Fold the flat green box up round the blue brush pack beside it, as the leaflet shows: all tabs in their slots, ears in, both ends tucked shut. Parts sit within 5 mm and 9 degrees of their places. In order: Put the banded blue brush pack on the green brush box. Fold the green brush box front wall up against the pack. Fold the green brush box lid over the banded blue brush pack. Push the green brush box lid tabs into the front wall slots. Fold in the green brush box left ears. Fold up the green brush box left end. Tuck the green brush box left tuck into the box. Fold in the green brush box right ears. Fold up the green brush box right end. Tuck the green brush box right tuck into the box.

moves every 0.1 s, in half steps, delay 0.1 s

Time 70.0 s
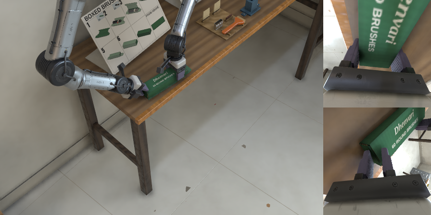C551 R473838547554572544570433523021e406743492 L507843574501600500438500578062e535751636

hold
R501496502497502503500
R497490497492504512540 L495500497500500500514
R502482499487510527540
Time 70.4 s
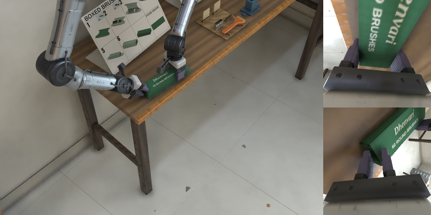C551 R472837547554573543571434524021e406743491 L507843574500600500438500578062e535751636

R508480503483518541540e557498456
R515480511483532551540
R515484514484548558540
R510492515493566556540
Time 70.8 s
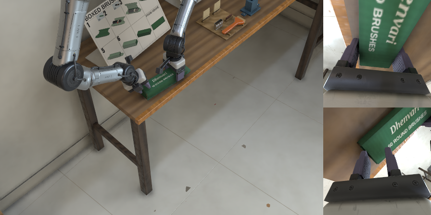C551 R474834547537589528588457519038e415743484 L507843574501600500438500578073e534751636

R510498512496582548533
R509504508497592539500
R507506508496592532500e495526571 L501500502
R505514506491586526500e499522567 L508500506498500504500
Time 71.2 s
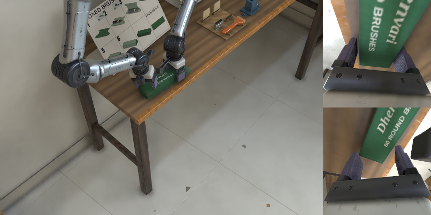C551 R477833550511599509591493459078e417750499 L507843574501600500438500578076e534751636

R505524503489576520500 L515500511495500507500
R505536503492550512500 L524498519491498511500
R501542502495524507500 L528498523488498513500
R500536497497508503500 L534496524487500516500
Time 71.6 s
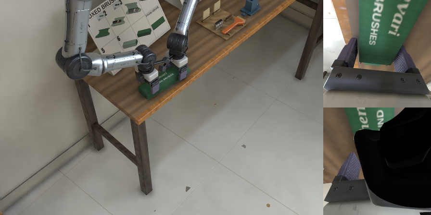C551 R477839551501600501564500423080e418754510 L510843577495600496437500578076e540749641

R502526499500502500460 L532496522489500515500
R500512500500500500460 L527498519490500513500
R497504500500500500460 L519500516492500509500
hold
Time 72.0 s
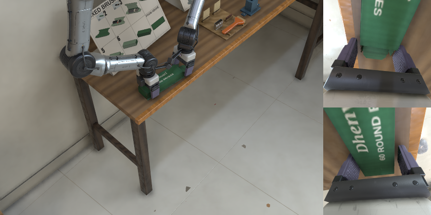C551 R477843550500600500562500422080e420755511 L516842581485598488437500578076e549745645

R500500500500500500460 L503500503498500501500
R500500500500500500460
R500500500500500500490
R500500500500500500490
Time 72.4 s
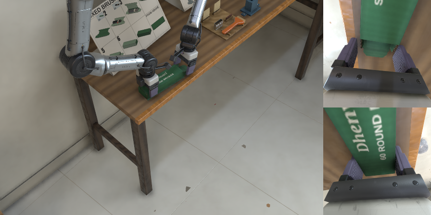C551 R477843550500600500562500422062e420755511 L517842582484598487437500578076e550745646

R500500500500500500490
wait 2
L500500500497500505460
L499502498494500511460
L500504500490500513460
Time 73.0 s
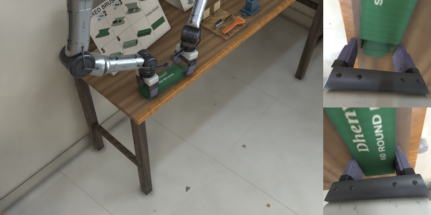C551 R477843550500600500562500422062e420755511 L517843582481597485437500578076e550745646

L499502498489500512500
L500502500489502512460
L500502500489502512490
L500502497490500513490
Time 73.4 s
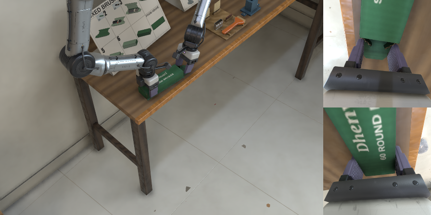C551 R477843550500600500562500422062e420755511 L517843582472593477438500578042e556744645

R500500500500500500500 L497502500492500512474
L499502498495500507500
hold
L495500494498500501500
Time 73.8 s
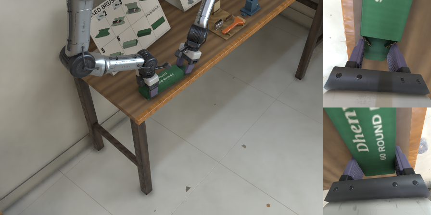C551 R477843550500600500562500422062e420755511 L517844582467591474438500578040e559744644

L492500494
L488500492
L489498494
L500490500497504500500
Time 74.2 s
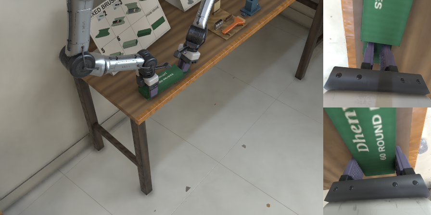C551 R477843550500600500562500422062e420755511 L515844581467590474438500578016e559744644

L512482508493510501509
R501496502 L520476514487522500500
R501492502 L522474516479536497500
R500488500 L519476513471552491500
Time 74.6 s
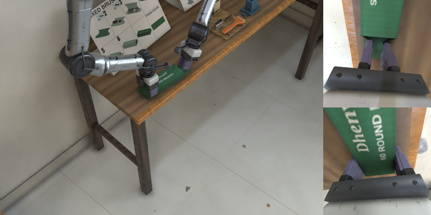C551 R477843550500600500562500422062e419755511 L518839583463588471451508587025e567741645

R500484500 L515480511464566486500
R500482500 L511486509459574483500
R500482500 L509492508456574483500
R500484500 L509496508456570483500
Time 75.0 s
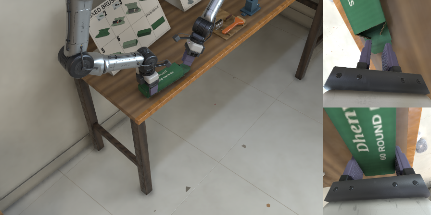C551 R477839550500600499562500422062e418754510 L521836585458584466500538593025e579737641

R500488500 L508500506457566481500
L508504506457564481500
R500498500 L505506506456562483500
R500498500502500499500 L505506503463552484500
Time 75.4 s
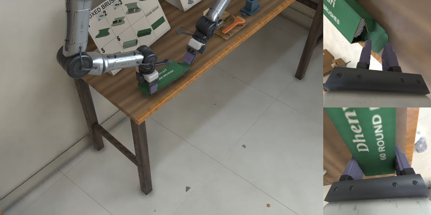C551 R477838550500600500562500422062e418754510 L522836586452579462546560565025e585736636

L503504503471538488500
L501504502483520493500
R500500500
hold
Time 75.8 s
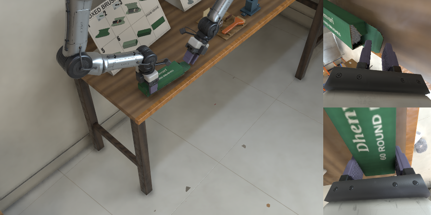C551 R477838550500600500562500422062e417754510 L523837587449576460560565547025e585736635

hold
L496508498
L492516497502498499500
L487518490
L481512487500498500500
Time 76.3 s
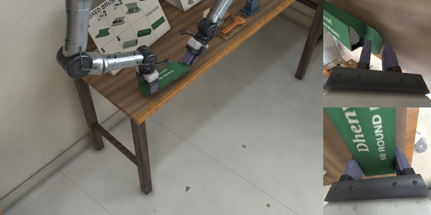C551 R477838550500600500562500422062e417754510 L522839586450577460560564548025e583738635

L480506483
L477502483
L480498483
L483496486500500500484
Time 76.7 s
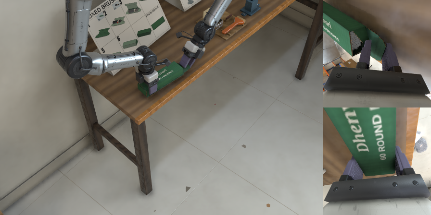C551 R477838550499600499562500422062e417754510 L518841583451577460560564549025e580741633

L484492487
L484488487500500500500
L485486486502500499500
L487488488503500497500
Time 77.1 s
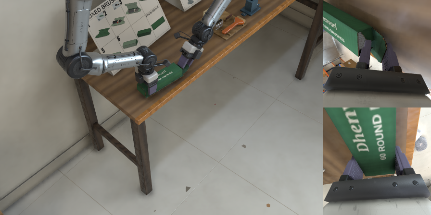C551 R476838550498600498562500422062e417754510 L516839582452578461561562549020e581741632

hold
hold
hold
hold
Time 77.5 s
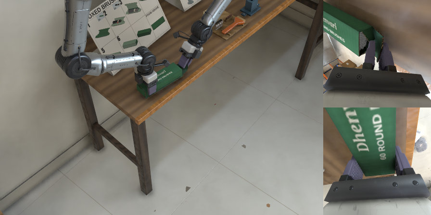C551 R476838549499600499562500422062e417753509 L516838582454580463562559551012e582740632

hold
hold
hold
hold
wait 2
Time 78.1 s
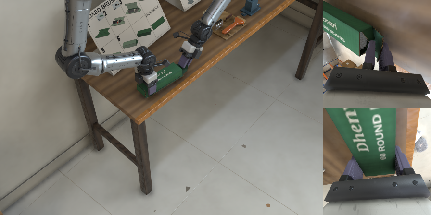C551 R476838549499600499562500422062e417753509 L516838582454580463562559551012e581740632

hold
hold
hold
hold
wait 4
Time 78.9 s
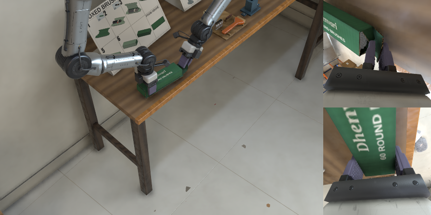C551 R476838549499600499562500422062e417753509 L516838582454580463562559551012e581740632

hold
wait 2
L496498498495500507513
L505502506494500508500
L512506511495500507500
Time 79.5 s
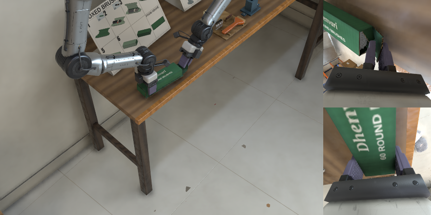C551 R476838550499600500562500422062e417753509 L517838582452579462561561550010e581740632

L513510512495500504500
L511514506497500503500
L504516505
L499510498
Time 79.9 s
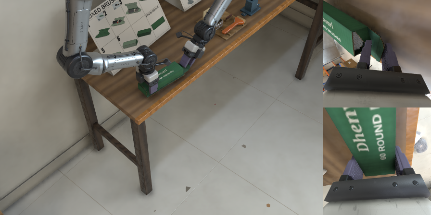C551 R477838551500600500562500422062e418754510 L519841584450577460559564549025e581740634

L495504497
L493498495
L495494497
L493492495
